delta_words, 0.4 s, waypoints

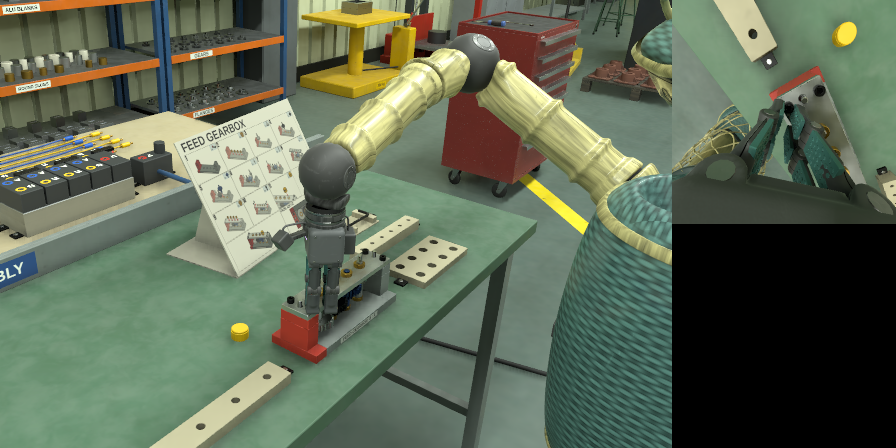R 2 596 937, -1 100 0, -13 0 99, 12. Base. Camera 1527, 2 44 90, 100 -4 0

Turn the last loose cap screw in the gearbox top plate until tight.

R left 5 near 16 cw 50 close 12 B500500500
